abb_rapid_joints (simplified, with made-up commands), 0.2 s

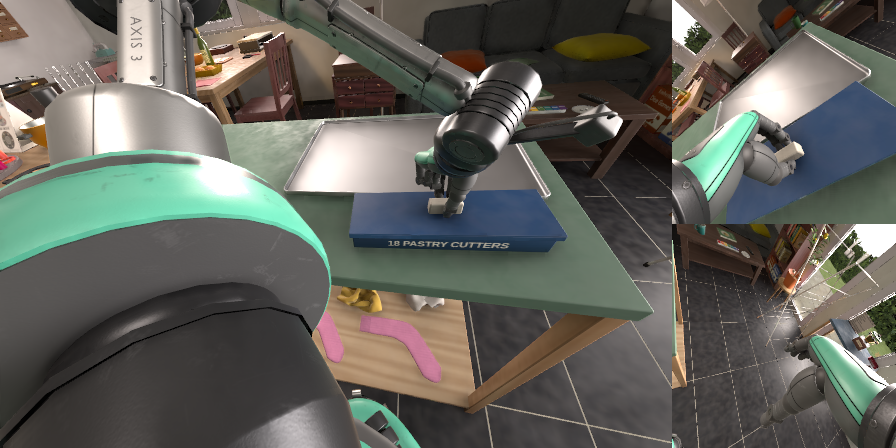R joints 132 56 -69 96 -91 108 -141, 461 -259 366, -1 0 -100, 100 0 -1, 96, tips 15 -12 123, 21 106 124, 4 106 125, -13 107 122, -28 104 102. L joints -14 133 28 138 80 -78 122, 418 255 60, 2 1 -100, -66 -75 -2, 14, tips 15 -29 124, 23 -58 125, 6 -58 125, -10 -43 56, -22 -42 51. Torso joints 208. Base. Head 57 40. Camera 118 71 354, 30 64 -70, 83 -54 -14
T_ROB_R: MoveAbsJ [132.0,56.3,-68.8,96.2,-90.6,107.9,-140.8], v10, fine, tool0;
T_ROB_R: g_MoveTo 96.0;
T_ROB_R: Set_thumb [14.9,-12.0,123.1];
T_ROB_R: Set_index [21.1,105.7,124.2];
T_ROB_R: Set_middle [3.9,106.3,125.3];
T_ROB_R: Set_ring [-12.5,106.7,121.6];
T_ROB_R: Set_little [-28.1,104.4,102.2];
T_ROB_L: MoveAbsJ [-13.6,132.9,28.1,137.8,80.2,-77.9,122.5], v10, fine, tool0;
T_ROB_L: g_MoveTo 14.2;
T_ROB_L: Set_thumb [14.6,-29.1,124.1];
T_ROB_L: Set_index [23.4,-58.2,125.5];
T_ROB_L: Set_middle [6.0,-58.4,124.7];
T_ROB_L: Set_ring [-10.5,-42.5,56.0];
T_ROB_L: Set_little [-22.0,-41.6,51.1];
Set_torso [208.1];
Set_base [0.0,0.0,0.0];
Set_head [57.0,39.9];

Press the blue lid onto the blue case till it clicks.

T_ROB_R: MoveAbsJ [132.0,56.0,-68.9,95.9,-90.8,107.8,-140.8], v10, fine, tool0;
T_ROB_L: MoveAbsJ [-15.4,133.4,27.6,137.6,78.8,-77.0,123.7], v40, fine, tool0;
T_ROB_L: g_MoveTo 0.0;
T_ROB_L: Set_thumb [16.4,-43.2,120.4];
T_ROB_L: Set_index [22.8,-51.4,123.4];
T_ROB_L: Set_middle [6.1,-51.8,121.8];
T_ROB_L: Set_ring [-10.7,-42.8,55.7];
T_ROB_L: Set_little [-21.4,-40.8,51.7];
Set_base [0.0,0.1,0.0];
Set_head [56.9,39.8];
